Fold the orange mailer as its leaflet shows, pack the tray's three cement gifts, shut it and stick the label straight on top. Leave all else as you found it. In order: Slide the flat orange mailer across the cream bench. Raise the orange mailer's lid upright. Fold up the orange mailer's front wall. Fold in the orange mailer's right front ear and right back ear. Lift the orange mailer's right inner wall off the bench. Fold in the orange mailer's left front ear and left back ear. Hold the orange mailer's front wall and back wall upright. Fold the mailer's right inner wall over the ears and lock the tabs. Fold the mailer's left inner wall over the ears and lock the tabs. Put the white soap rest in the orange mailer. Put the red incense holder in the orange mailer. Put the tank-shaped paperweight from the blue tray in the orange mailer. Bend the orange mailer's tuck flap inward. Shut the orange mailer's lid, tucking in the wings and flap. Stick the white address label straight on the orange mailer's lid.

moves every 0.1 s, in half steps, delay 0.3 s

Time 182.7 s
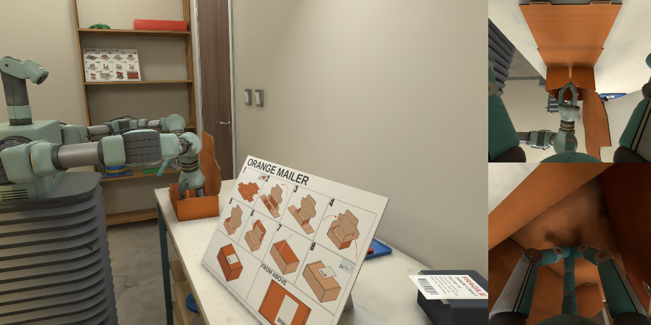C513 R453608545504598518426491567000t500493643i506504643m493503645e433539467 L434587599520576439571532563142t500607629i594446630m406446630e355549656

hold
Li498501501m502501501
hold
R494520499 L500500502502496502500t500492500i492504500m508504500
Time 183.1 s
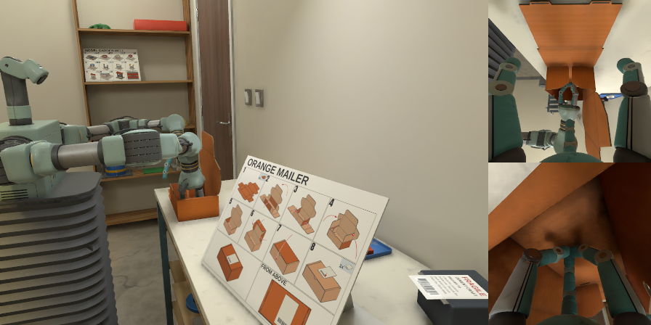C513 R453608545504598518426491567000t500493643i506504643m493503645e433539467 L434587598520576439571532563142t500583646i573458646m427458646e356549656

Rt500501500 L497502504505488507500t500488500i489506500m511506500
R496520499i497497498 L497504506508480512500i490505500m510506500
R496522497499498504500m505497497 L496508510509472516500t500492499i491505499m509505499
Rt500502500i496497498m506497496 L496510510513466520500t500495500i490506500m510506500
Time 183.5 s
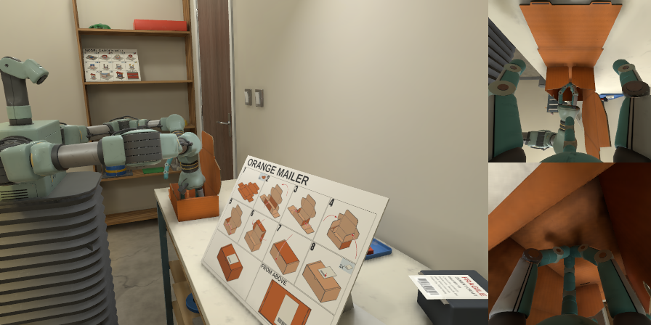C513 R453608545504598518426491567000t500493643i506504643m493503645e433539467 L434588599520577439570532564138t500577647i567462647m433462647e356549656

Rt500503500i494496497m508496495 L496512511512462522500t500495500i490506500m510506500
Rt500504499i493495496m509495494 L496510511514460523500t500494500i490506500m510506500
R496520499 L494512511514460523500t500493500i490506500m510506500
R496520499 L494510511514462523500t500492500i490506500m510506500
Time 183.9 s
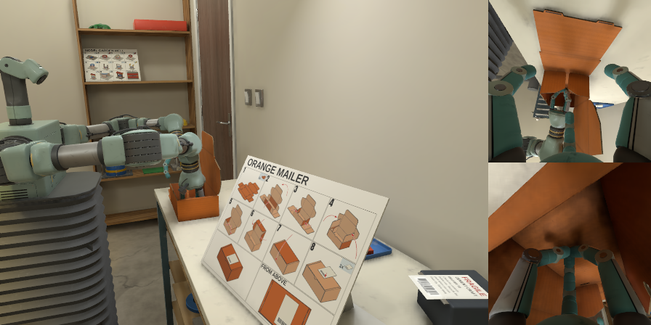C513 R454608545504598518426491566000t500493642i506505643m493503644e433539467 L434589601522582447555534576111t500566647i554469647m446469647e355548656

L494512511514462523500t500492500i490506498m510506498
L496512511514462523500t500491499i490506493m510506493
L496512511514460523500t500491500i490506490m510506490
L498512512514460523500t500491500i490506489m510505489
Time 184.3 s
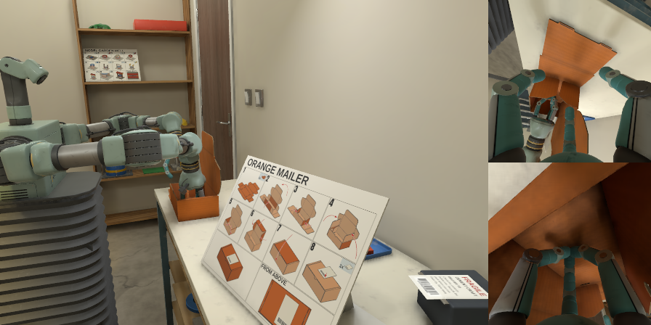C513 R454608545503598518426491566000t500494642i505505643m494503644e433539468 L433592603521589459532533589087t500557647i542476647m458476647e356545656

L496514511514460523500t500488494i496502494m504502494
L498514512514460523500t500488491i497502496m503502496
L496516513514462523500t500488488m501501498
L498516512513466520500t500491494i496502497m504502497
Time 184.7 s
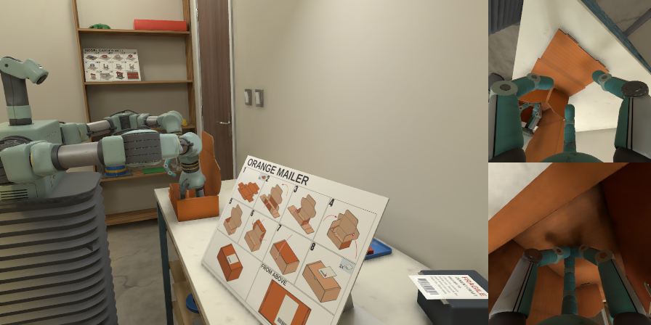C513 R454608545503598518426491566000t500494642i505505643m494503644e433539468 L432594605517594471506528596059t500546647i529483635m471483635e358542654

L496518510511470518500t500491500i488507494m511506494
L496518510509474516500t500502502i500499500m500499500
L497520508508480512500t500501496i503498501
L499520508507486509500t500502495
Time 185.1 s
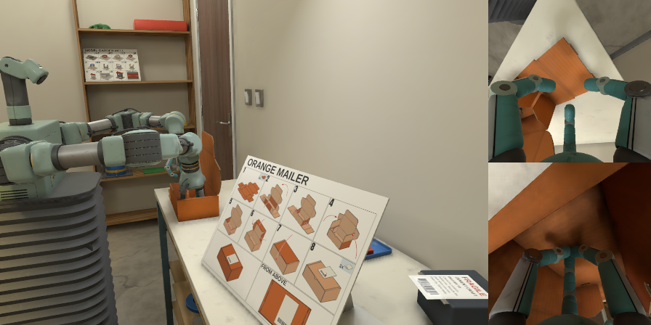C513 R454608545503598518426491566000t500494642i505505643m494503644e433539468 L431597608510598481482520596045t500531635i526485632m474485632e362540651

L499522506503492505500m497499501
L497524504501494504500
L497526504
L497526504
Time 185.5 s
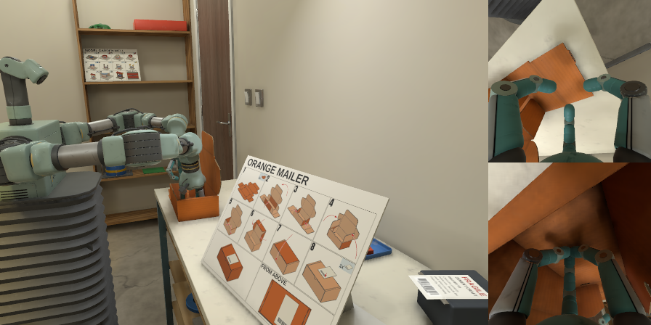C513 R454608545503598518426491566000t500494642i505505643m494503644e433539468 L431601610505599487470514594045t500531633i526485632m474484632e365540650

L499522504
L499516504
L500508502
hold
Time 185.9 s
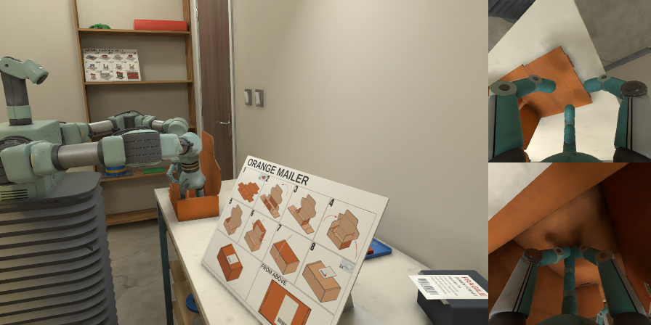C513 R454608545503598518426491566000t500494642i505505643m494503644e433539468 L431605610504599487468514594046t500532632i527484632m473485632e365542650

hold
hold
L501510496504502501500
L501520494506502501500
L503524492506502501500
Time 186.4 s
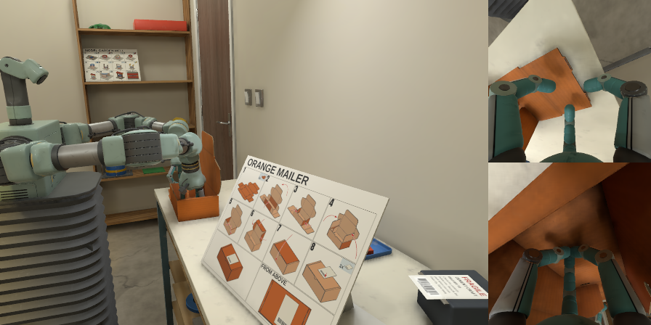C513 R454608545503598518426491566000t500494642i505505643m494503644e433539468 L431607611504599487468514594046t500532632i527484632m473485632e365543650

L503518492
L503512492e514500490
L502508490
L502504490
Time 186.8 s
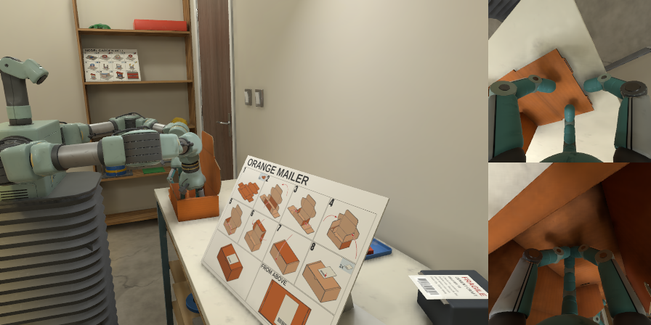C513 R454608545503598518426491566000t500494642i505505643m494503644e433539468 L431610610503599490469511594046t500532632i527484632m473485632e367544649

L502502490
L502502490
L504500490498500500500
L501498492489500496500t500500501
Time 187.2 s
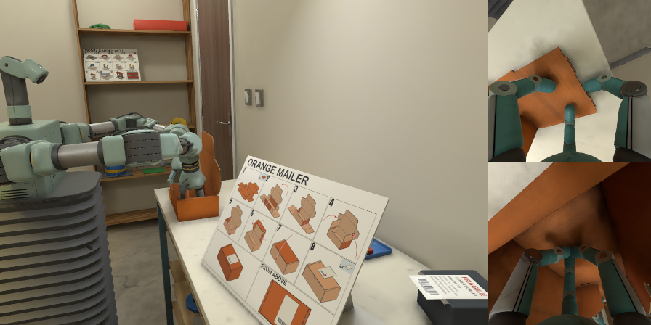C513 R454608545503598518426491566000t500494642i505505643m494503644e433539468 L431611609504599490469511594046t500531632i527484632m473485632e368544648

L501494496479500492500
L500494500471500491500
L500492500469500491500t500498500
L500490502467500490500t500497500
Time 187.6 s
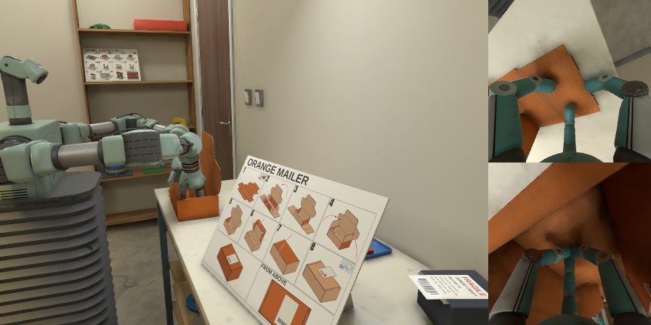C513 R454608545503598518426491566000t500494642i505505643m494503644e433539468 L432611607505599487469514594047t500533632i527484632m473485632e368544648

L500486500468500488500
L500482500470502489500
L500478498471502489500t500496499
L500472498471500491500t500495499
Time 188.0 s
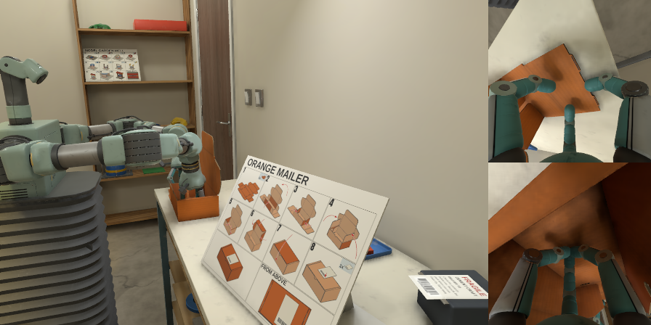C513 R454608545503598518426491566000t500494642i505505643m494503644e433539468 L432609608510595471470531590047t500533633i527484632m473485632e362548652

L501466496471500491500
L501462494470500489500t500494498
L501458492470500489500t500494498
L502462490473500489500
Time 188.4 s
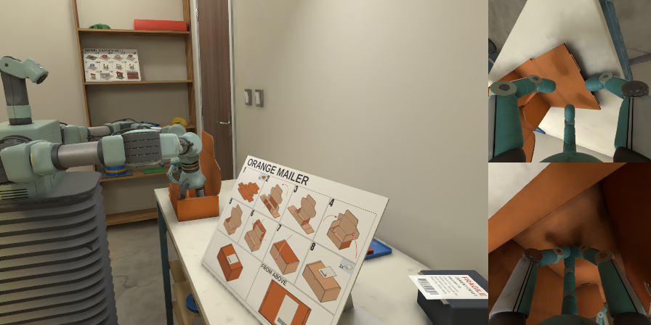C513 R454608545503598517426491566000t500493642i505504643m494503644e433539468 L432606608515589456472546584048t500534634i527484632m473485632e357552655

L504464489477500492500t500494498
L505468485485502495500
L506468479489502496500t500497500
L509468469
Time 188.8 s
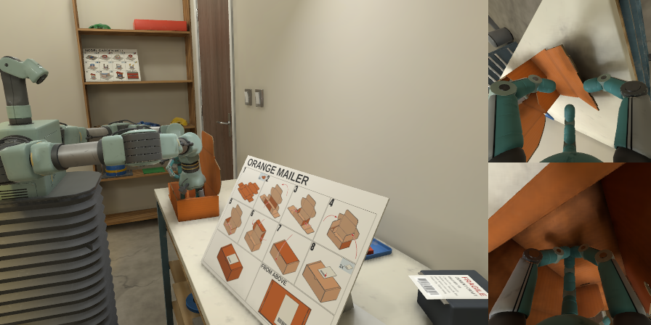C513 R454608545503598517426491566000t500494642i505504643m494503644e433539468 L432599607520580443475560576046t500531632i527484632m473485632e352554657

L513468462
L513472462498500500500t500500501
L509478469t500502501
Lt500503501
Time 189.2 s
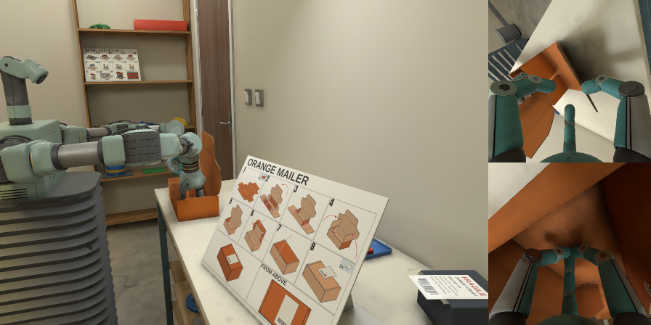C513 R454608545503598518426491566000t500494642i505504643m494503644e433539468 L433594604521576438477565572044t500528631i527484632m473485632e352554657

Lt500503501
L499502504504500501500
L496510511508500503500
L492520523515500505500
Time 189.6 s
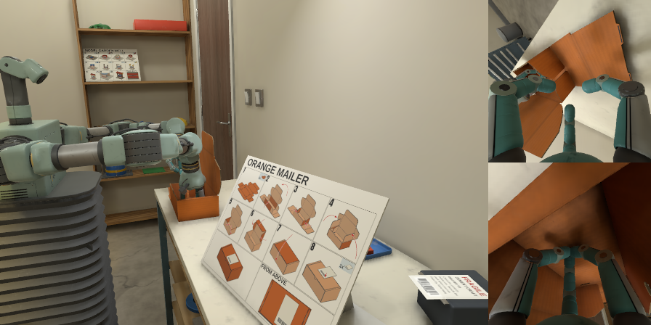C513 R454608545503598518426491566000t500494642i505505643m494503644e433539468 L434591600521576438476566572045t500530632i527484632m473485632e355553656

L489528529519500507500
L489536530525500508500
L491540527529500509500
L492542521533500510500
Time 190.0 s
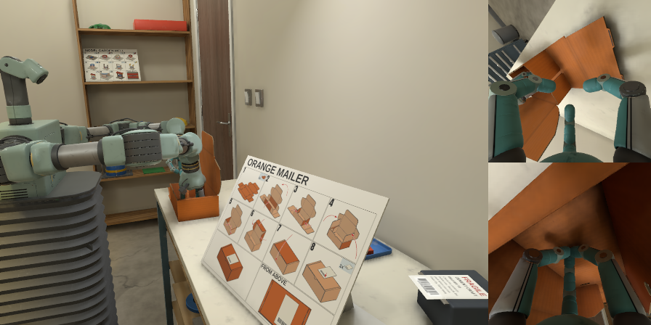C513 R454608545503598518426491566000t500494642i505505643m494503644e433539468 L434593602520579442475561575046t500531633i527484632m473485632e355552656

L493544517532500512500
L496542513532500512500
L496540511530500511500
L497534506527500509500
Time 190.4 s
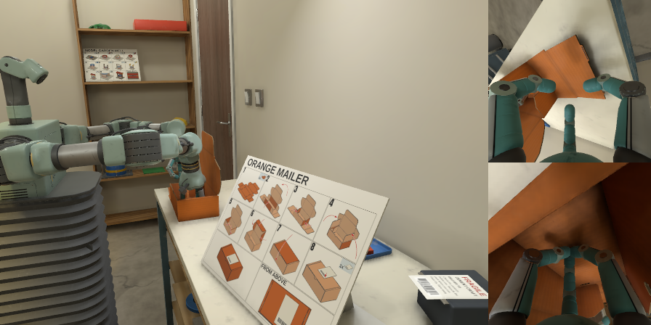C513 R454608545503598518426491566000t500494642i505505643m494503644e433539468 L432601607515588456473547584046t500531633i527484632m473485632e356550656

L498526502521500506500
L500516500514500502500
hold
L500502500
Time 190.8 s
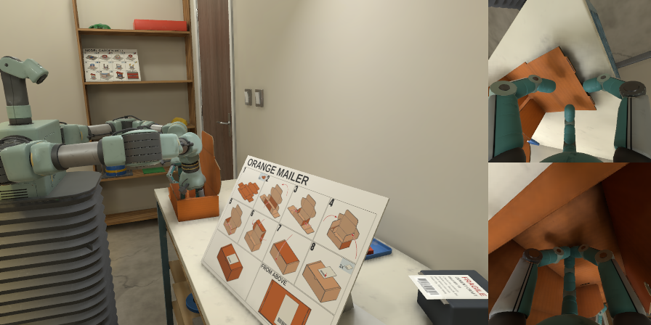C513 R454608545503598518426491566000t500494642i505505643m494503644e433539468 L431607609510595471470530590046t500531633i527484632m473485632e360548653

hold
hold
L498504498505500505500
L501508496511500506500
L501508492511500506500
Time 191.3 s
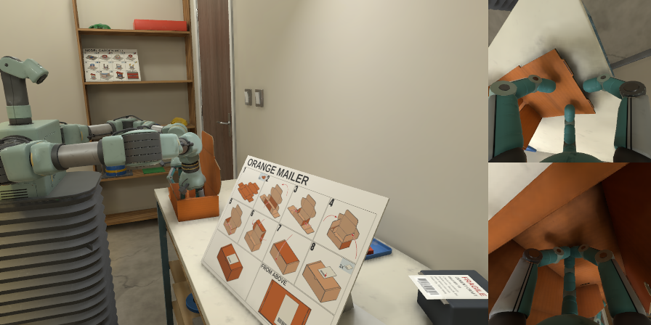C513 R454608545503598518426491566000t500494642i505505643m494503644e433539468 L431609609509597475470526592046t500531633i527484632m473485632e362548652

L504506490510500504500
L502502490
L501500492500500500500
L501498494489500496500t500501500
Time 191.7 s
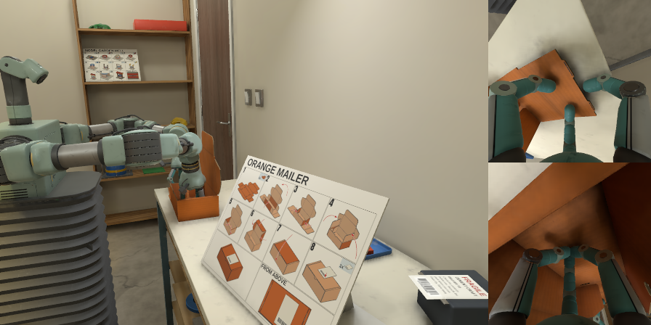C513 R454608545503598518426491566000t500494642i505505643m494503644e433539468 L431610609506598480469521593046t500531633i527484632m473485632e364547651

L501494496479500494500
L500490500471500491500
L500488500468500488500
L500488500466500488500
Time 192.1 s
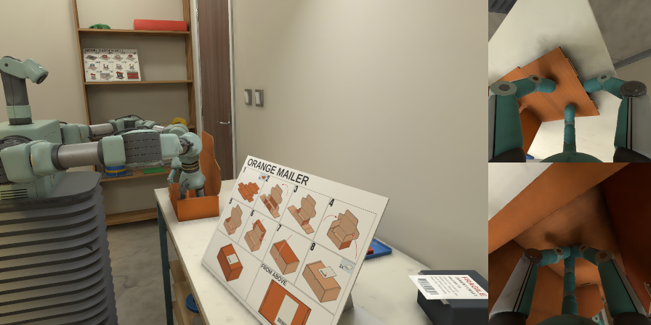C513 R454608545503598518426491566000t500494642i505505643m494503644e433539468 L432610608507597479469522593046t500531632i527484632m473485632e365547650

L500488498466498488500t500499500
L501488496467500490500
L501488492471500491500
L503486484t500498500
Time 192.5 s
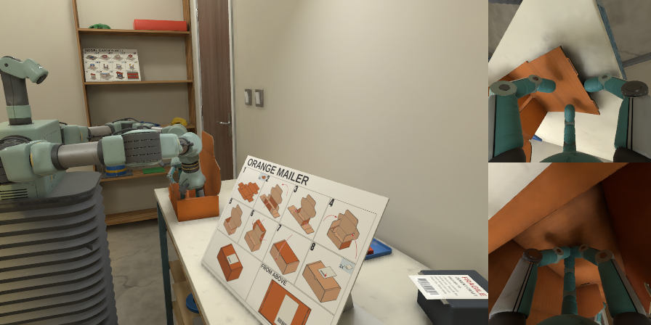C513 R454608545503598518426491566000t500494642i505505643m494503644e433539468 L432608608512592462471540587047t500532632i527484632m473485632e359551654

L506484477
L507474471500500498500
L507462469506500499500
L507446469509500495500
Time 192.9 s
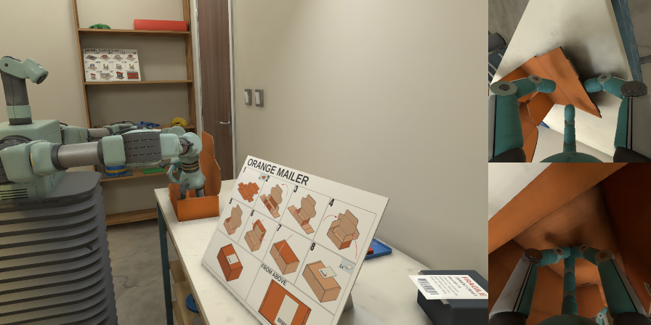C513 R454608545503598518426491566000t500494642i505505643m494503644e433539468 L432606606516585450473553581046t500531632i527484632m473485632e355555656

L505436468507500493500t500500501
L507430461504500489500
L508428453502500486500
L512432441507500485500t500499499e520464487
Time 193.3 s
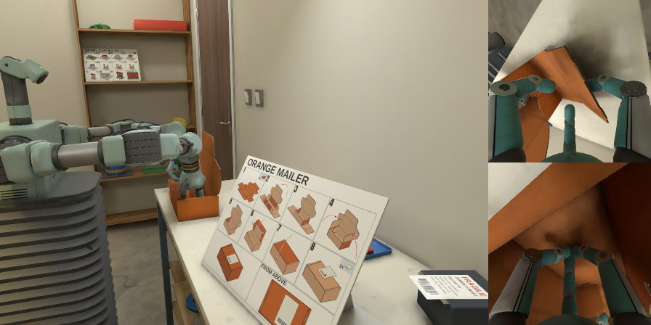C513 R454608545503598518426491566000t500494642i505505643m494503644e433539468 L433600601518586452474551582046t500531633i527484632m473485632e357552655

L514436429511500486500e534456478
L518446420520498491500
L523456413527496495500t500499499
L528468407533494500500
